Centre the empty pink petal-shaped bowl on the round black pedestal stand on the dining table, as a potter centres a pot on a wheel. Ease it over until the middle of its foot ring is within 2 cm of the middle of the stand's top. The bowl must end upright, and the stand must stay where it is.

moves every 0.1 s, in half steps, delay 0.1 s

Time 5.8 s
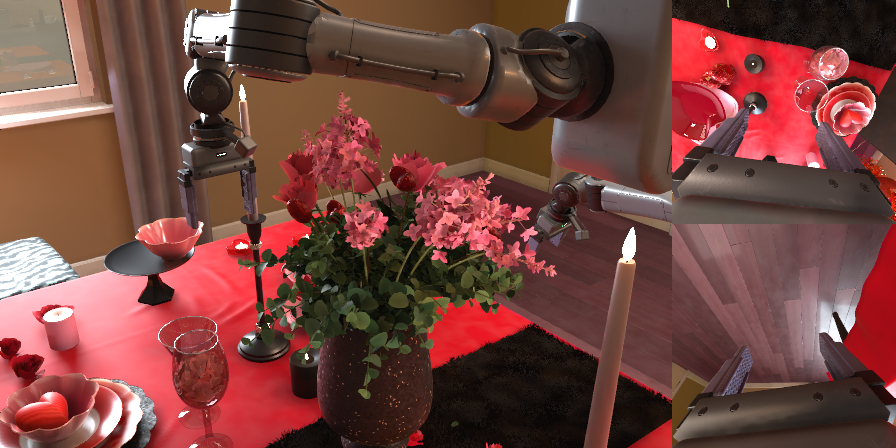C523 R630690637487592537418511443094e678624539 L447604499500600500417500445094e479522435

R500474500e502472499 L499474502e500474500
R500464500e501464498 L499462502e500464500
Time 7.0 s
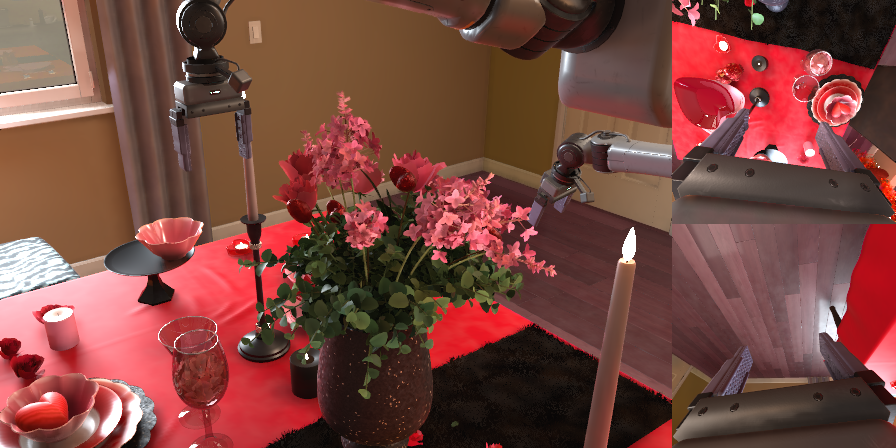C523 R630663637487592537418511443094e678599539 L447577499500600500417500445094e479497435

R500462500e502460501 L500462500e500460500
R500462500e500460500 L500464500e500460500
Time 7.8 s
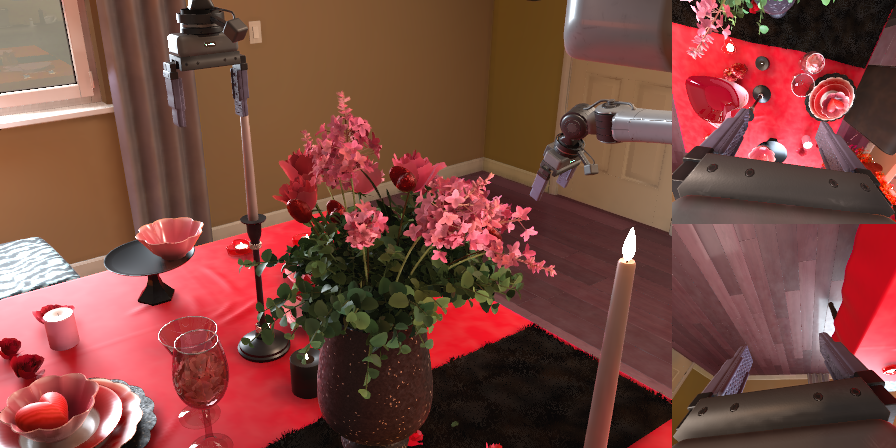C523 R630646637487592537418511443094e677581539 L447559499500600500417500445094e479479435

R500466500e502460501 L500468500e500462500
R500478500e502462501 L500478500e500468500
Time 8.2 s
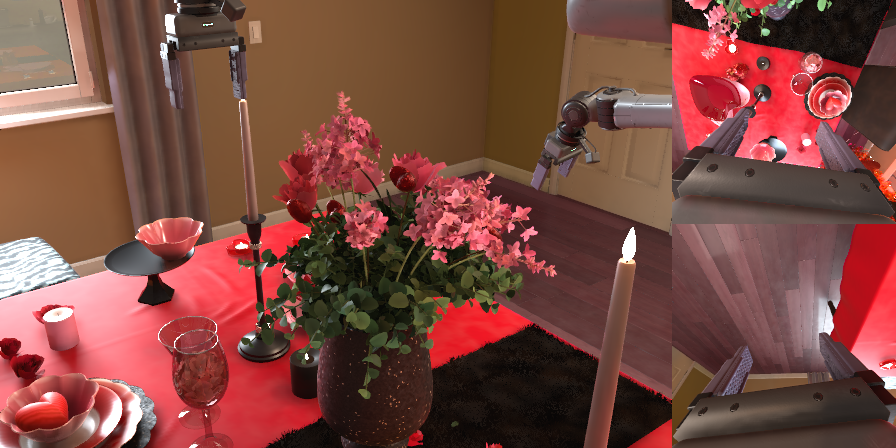C523 R630640637487592537418511443094e678574539 L446554499500600500417500445094e479472436

hold
hold
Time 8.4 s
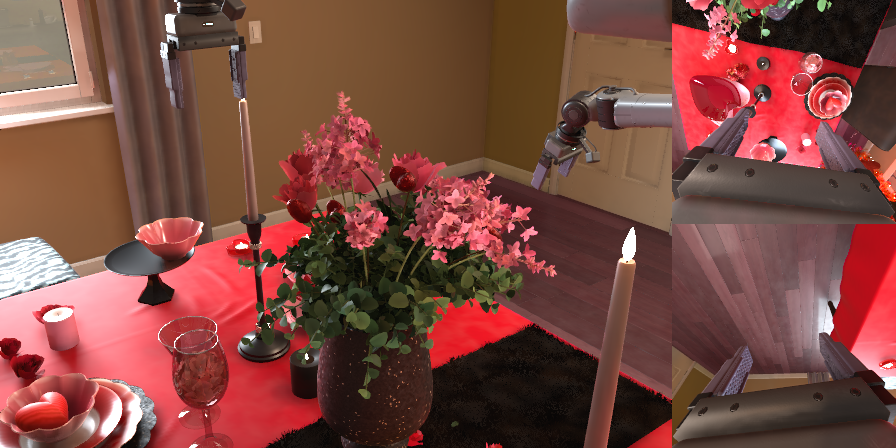C523 R630640637487592537418511443094e678574539 L447554499500600500417500445094e479473436

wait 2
B501500503
B505500509
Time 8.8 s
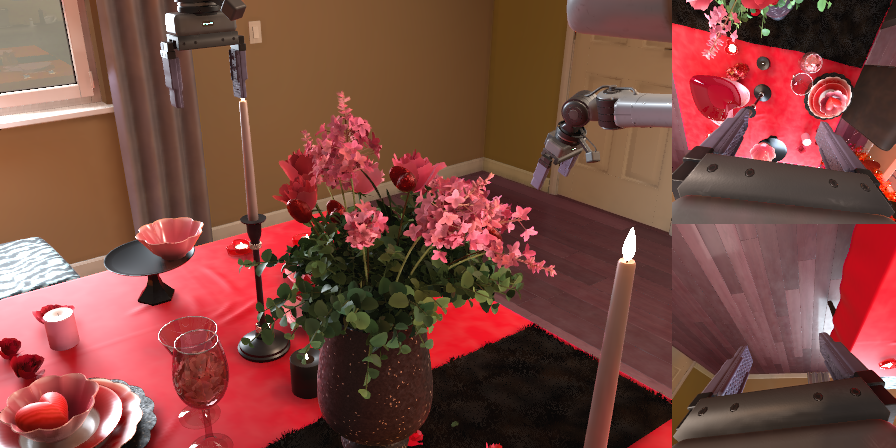C523 R630640637487592537418511443094e677574539 L447554499500600500417500445094e479473435

B510501518
B516502528
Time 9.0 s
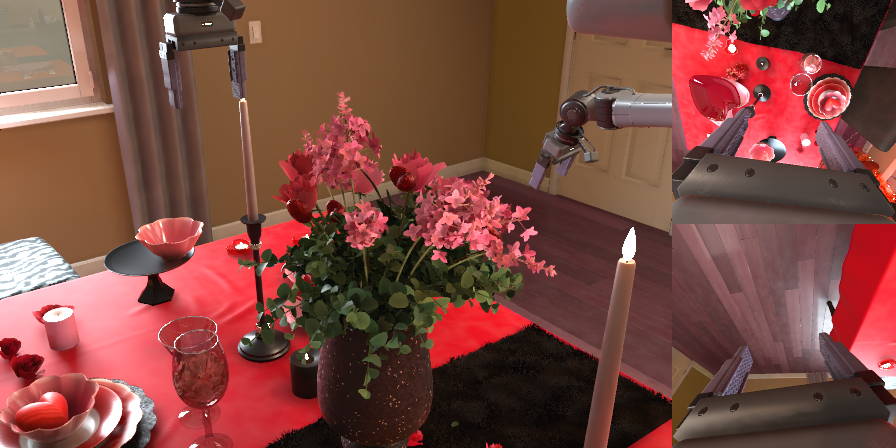C523 R626640638487592536420511442094e675574542 L446554497500600500418500443094e479473433

R498500501 B521502537
B525503545
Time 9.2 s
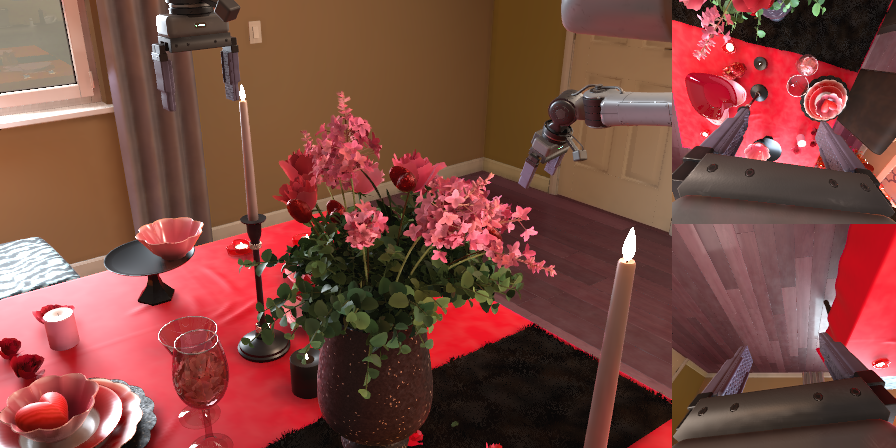C523 R616640642485592536422511438094e669574549 L443554492500600500420500439094e480473429

B529504553
B532504560
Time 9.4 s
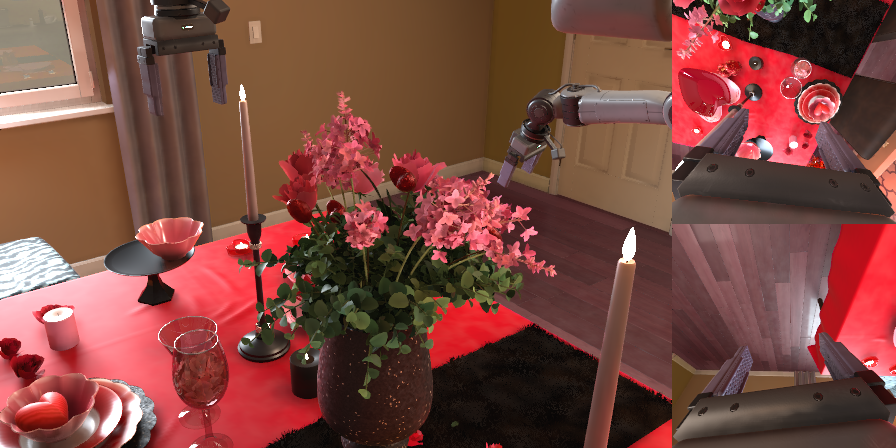C523 R601640646482592535427512432094e659574558 L439554484500600500425500434094e480473424

B535505565
B539505570
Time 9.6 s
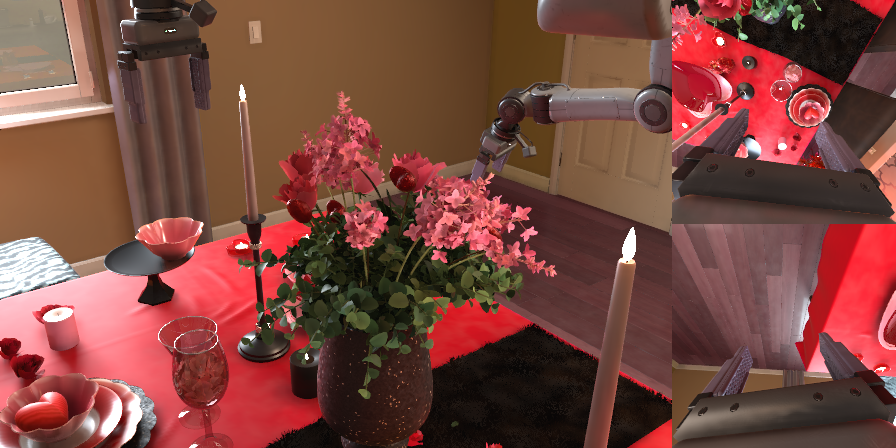C523 R581640650479592533434511426094e647574568 L435554472500600500432500427094e482473416

B541506575
B542506578
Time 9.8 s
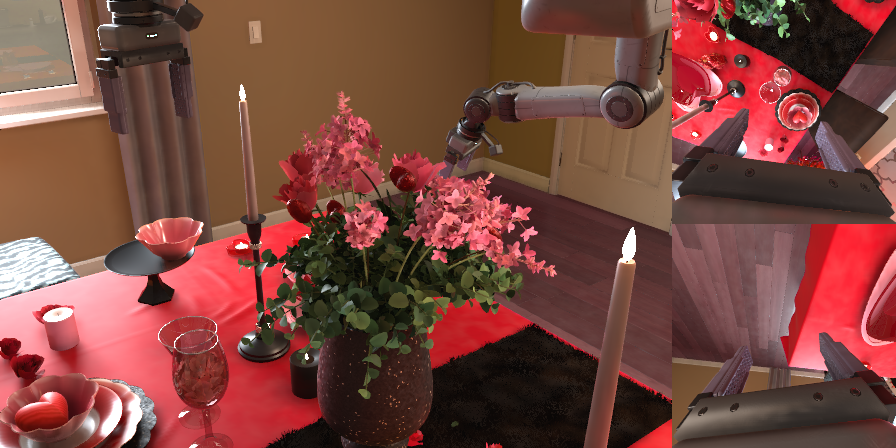C523 R557641652476592530443511419094e631574578 L432554459500600500440500420094e485473408

B543507579
B544507580
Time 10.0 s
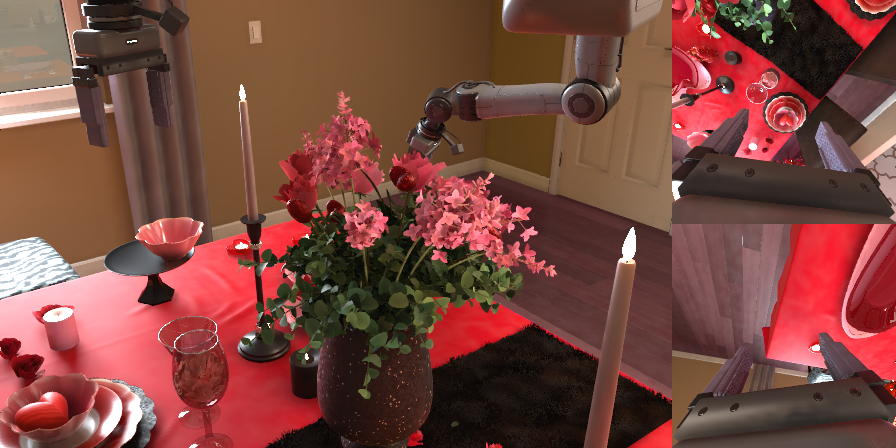C523 R531640650472592527453511413094e613574586 L430554444500600500451500413094e489473400

B544507580
B542506578
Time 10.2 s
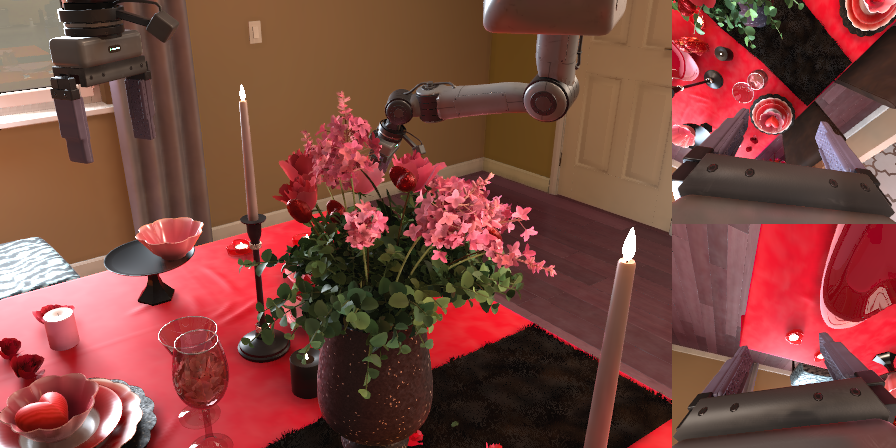C523 R504640646469592523464511407094e594574592 L430554429500600500462500408094e494473392

B541506576
B539506573
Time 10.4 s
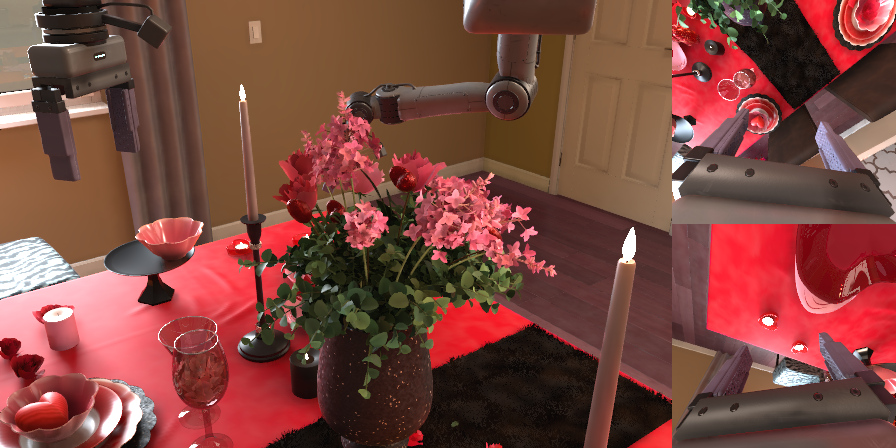C523 R480640639467592520475511404094e575574596 L431554414500600500473500404094e499473386

R499500498501500502500 B537505568
R502500499 B534504562
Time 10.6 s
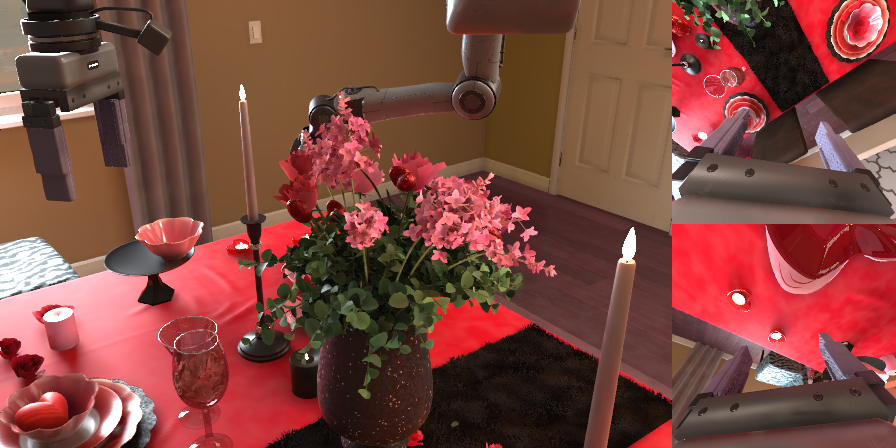C523 R457640629464592516486512402094e559574598 L435554401500600500484500401094e505473380

B530504555
B526504548
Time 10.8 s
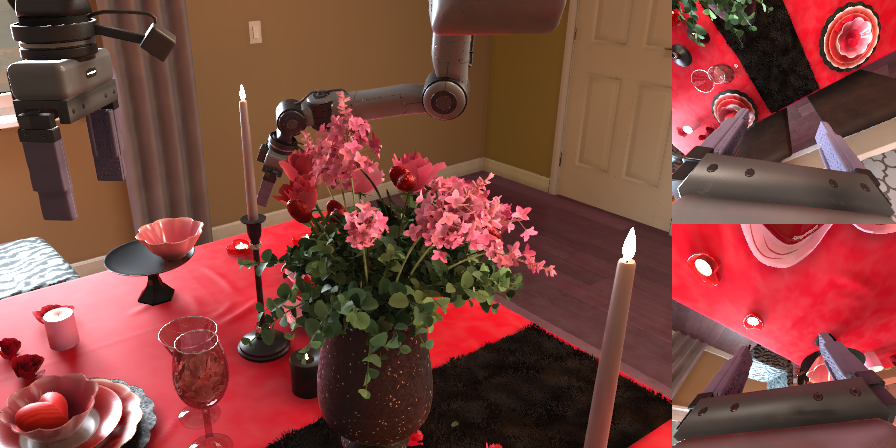C523 R440640619463592513495512401094e545574598 L438554390500600500493500400094e510473376

B522503541
B518502533
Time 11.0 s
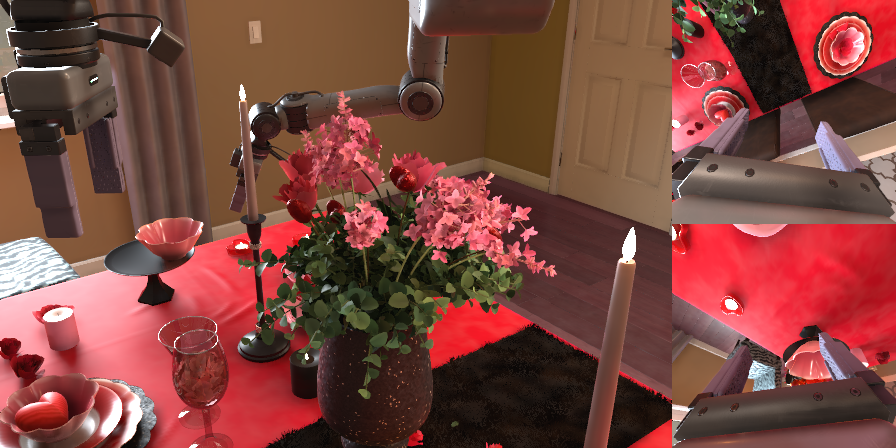C523 R427640611462592510502512401094e534574597 L442554382500600500500500400094e514473373

B513501523
B508500514
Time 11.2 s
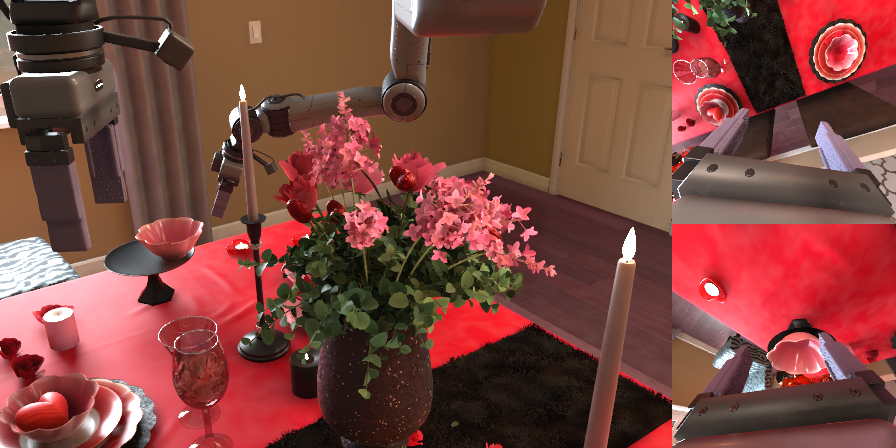C523 R419640605461592508507512401094e528574596 L445554377500600500505500400094e517473372

hold
hold
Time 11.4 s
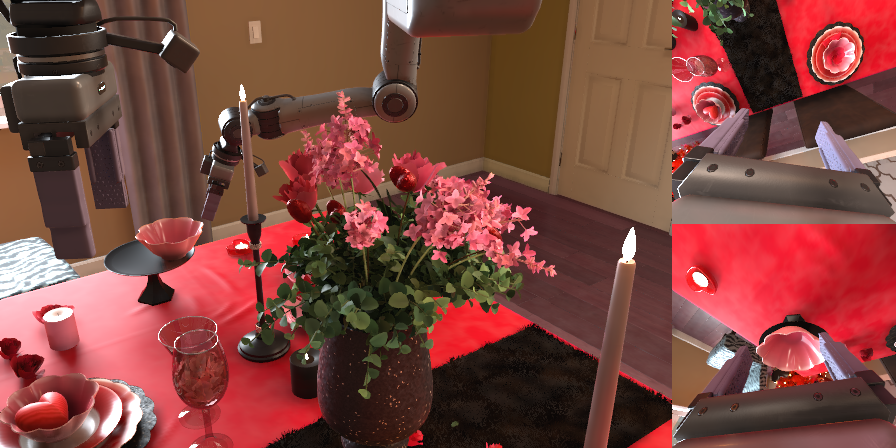C523 R416640602461592508509512401094e526574596 L446554375500600500507500400094e517473372

hold
hold
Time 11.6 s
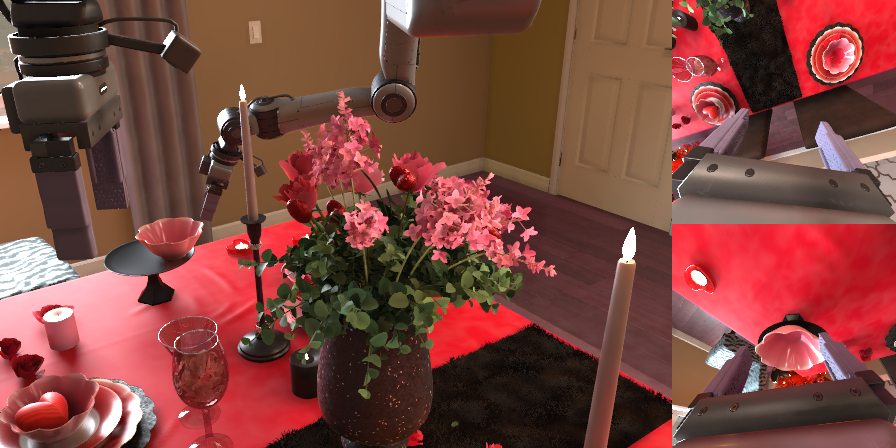C523 R417640603461592508508512401094e527574596 L446554375500600500506500400094e517473372

R500502500
R505516503
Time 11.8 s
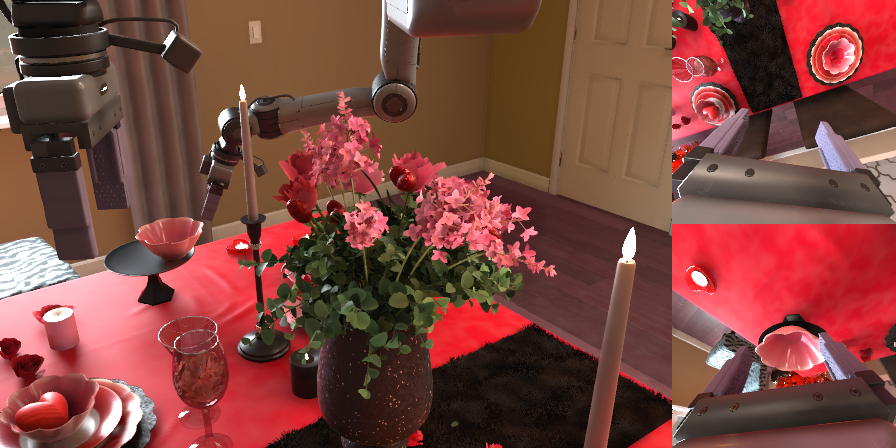C523 R417640603461592508508512401094e527574596 L446554375500600500506500400094e517473372

R510532506500502500500
R504554507
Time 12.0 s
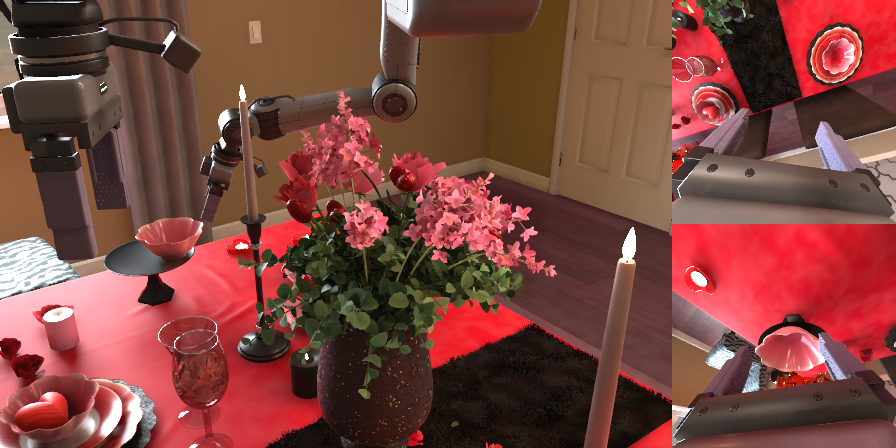C523 R418643603461592508508512401094e527574596 L446554375500600500506500400094e517473372

R496568507500502500500
R486564504
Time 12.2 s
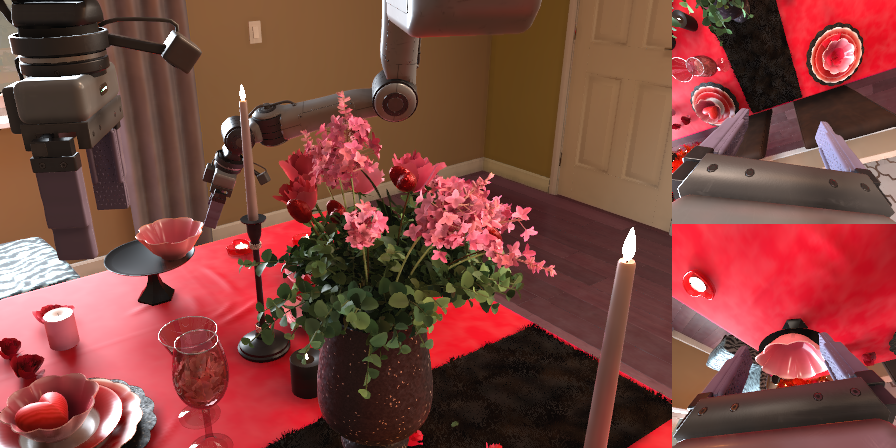C523 R418650604462592508507512401094e525574597 L446554375500600500506500400094e517473372

R479550499
R474530496
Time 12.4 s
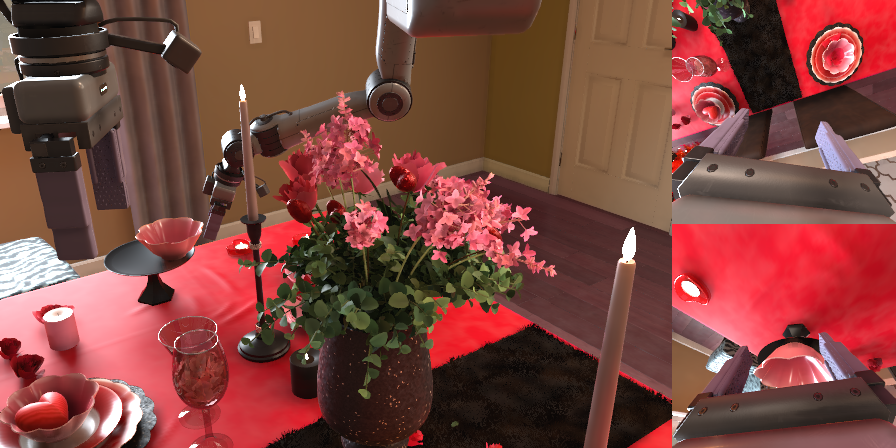C523 R416656604462592508507512401094e520574597 L446554375500600500506500400094e517473372

R472514497
R470506497
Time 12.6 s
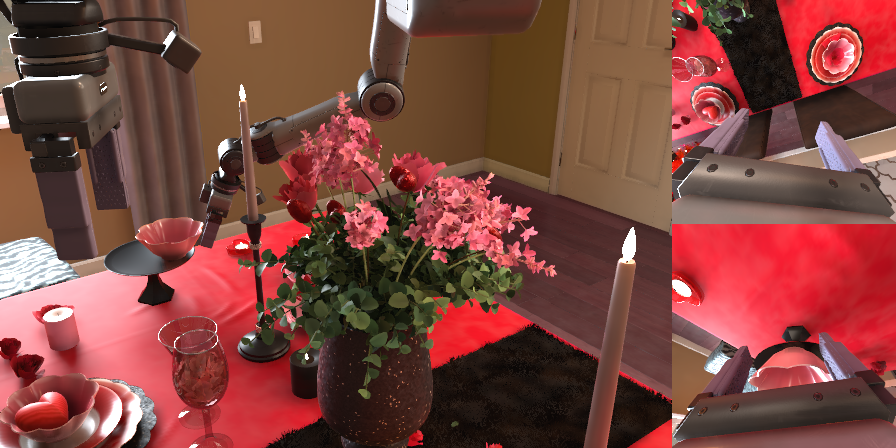C523 R413659604461592508507512401094e516573596 L446554375500600500506500400094e517473372

R470502497
R470500495
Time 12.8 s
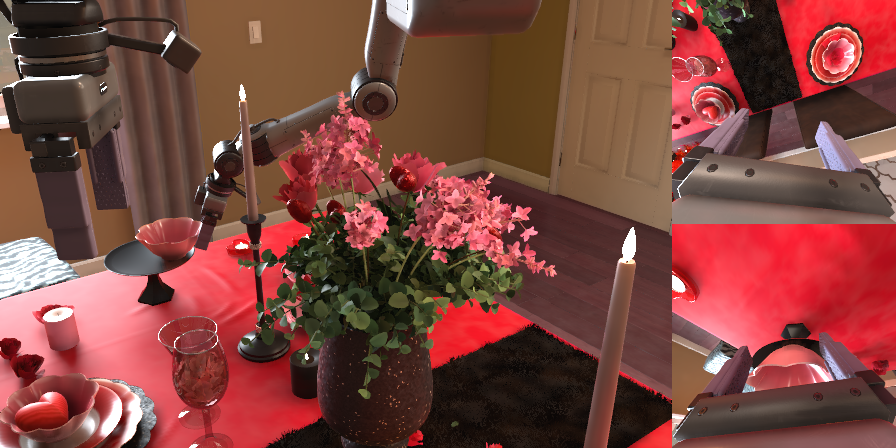C523 R410660604461592508507512401094e513573596 L446554375500600500506500400094e517473372

R472498495
R470498497
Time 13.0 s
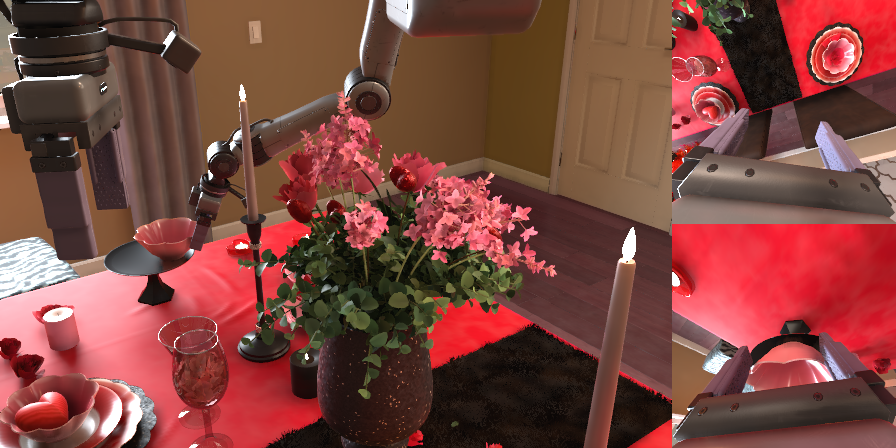C523 R407660603461592508507512401094e511572595 L446554375500600500506500400094e517473372

R470500497
R470500497
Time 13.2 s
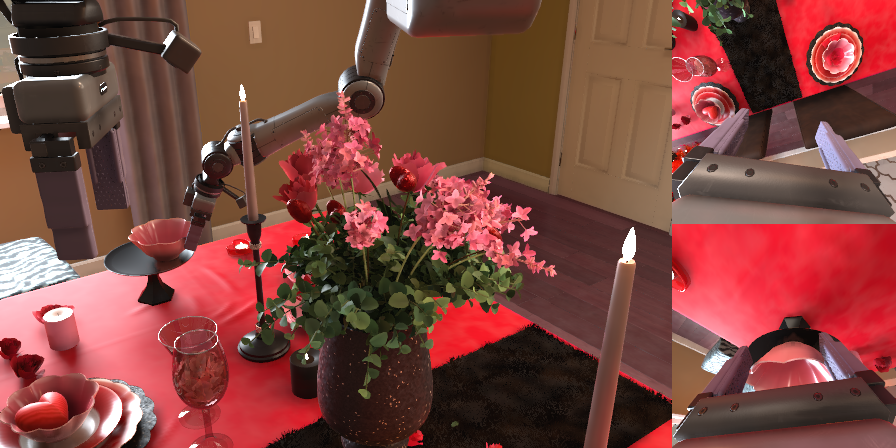C523 R404660603461592508507512401094e508572595 L446554375500600500506500400094e517473372

R470498497
R470498497
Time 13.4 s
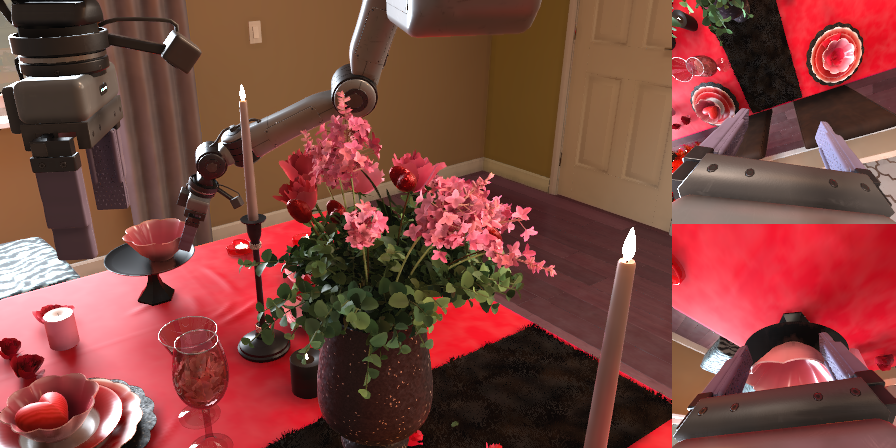C523 R400660603461592508507512401094e502570594 L446554375500600500506500400094e517473372

R475498498
R485498500
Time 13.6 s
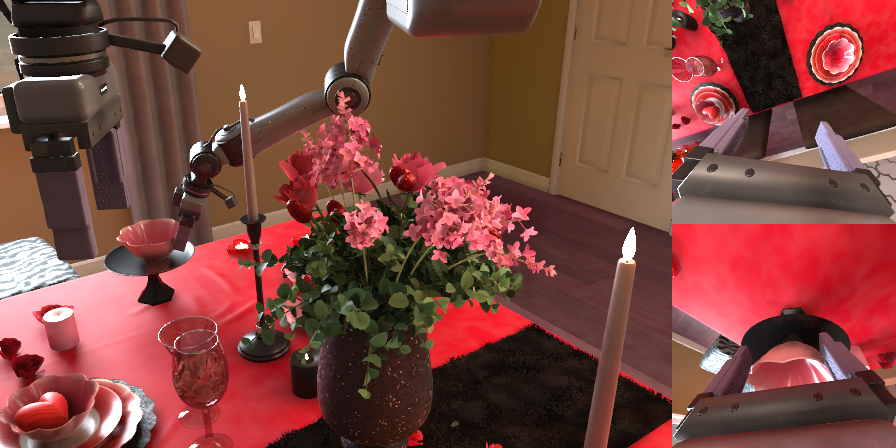C523 R398659602461592508507512401094e500570594 L446554375500600500506500400094e517473372

hold
hold
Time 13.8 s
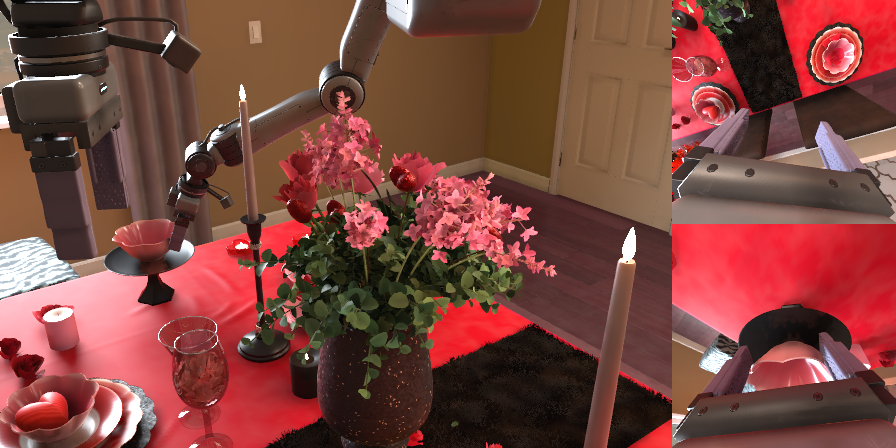C523 R396659602461592508507512401094e498569593 L446554375500600500506500400094e517473372

hold
R500500500
R506498500
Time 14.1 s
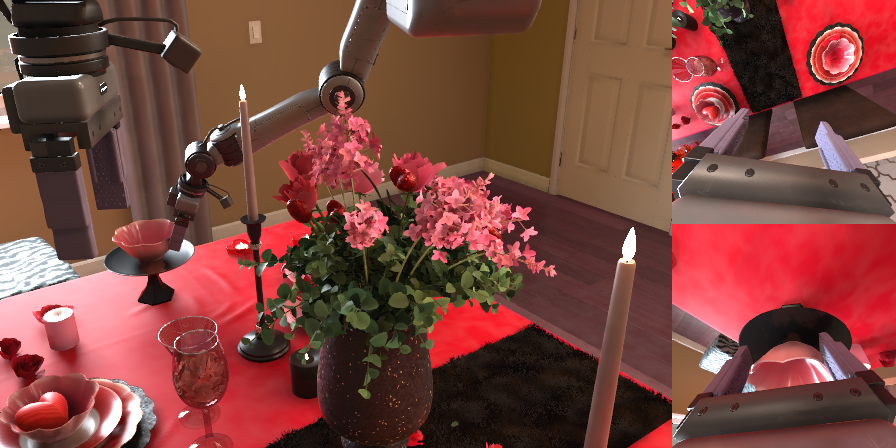C523 R396659602461592508507512401094e498569593 L446554375500600500506500400094e517473372

R519492501
R532478504
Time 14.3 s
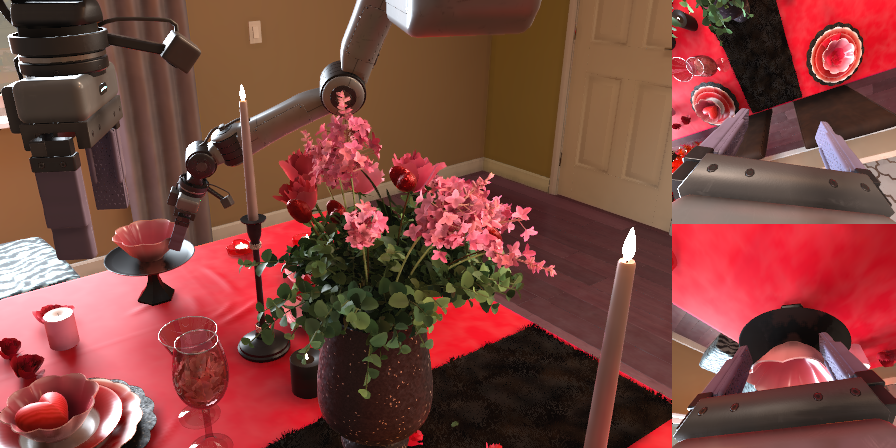C523 R397658602461592508507512401094e501570594 L446554375500600500506500400094e517473372

R538456504
R538438502
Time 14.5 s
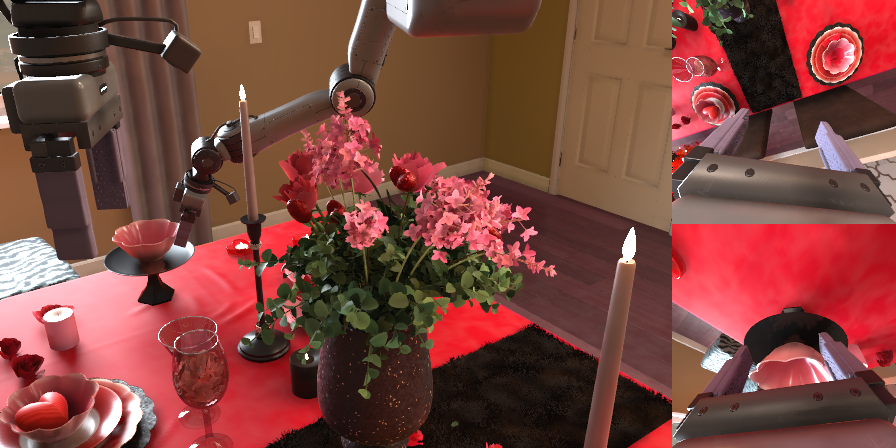C523 R402654603461592508507512401094e508572595 L446554375500600500506500400094e517473372

R534426503
R530422503
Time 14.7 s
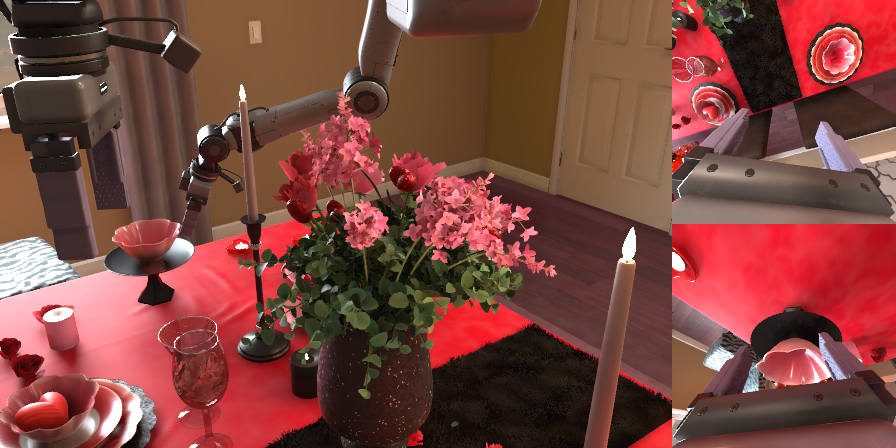C523 R406646603461592508507512401094e514573596 L446554375500600500506500400094e517473372

R525424502
R521438501
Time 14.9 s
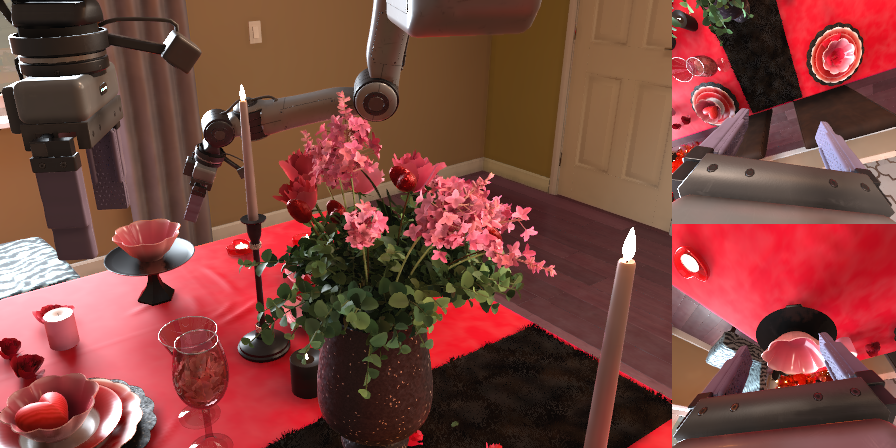C523 R409637603461592508507512401094e519574595 L446554375500600500506500400094e517473372

R515458502
R508476500
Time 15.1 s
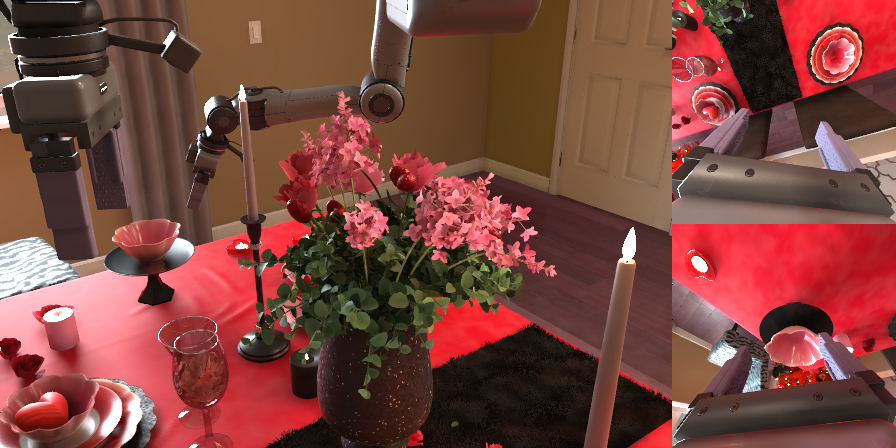C523 R411632604461592508507512401094e521574594 L446554375500600500506500400094e517473372

R502490499
hold
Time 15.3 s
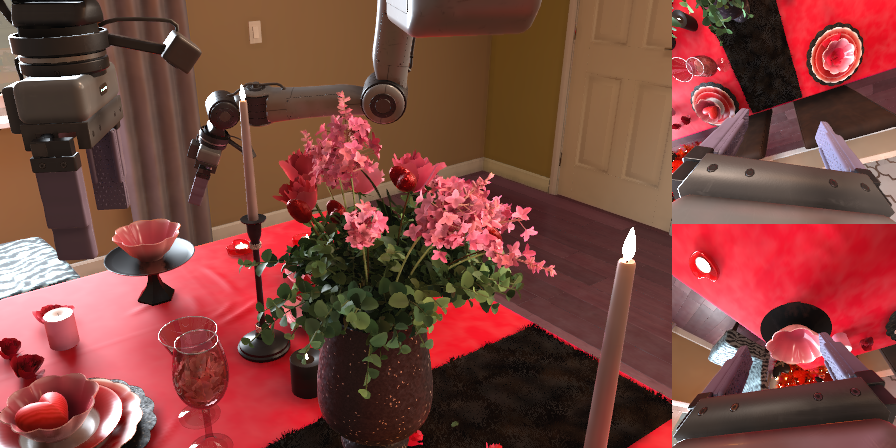C523 R411631604461592508507512401094e521574593 L446554375500600500506500400094e517473372

hold
hold
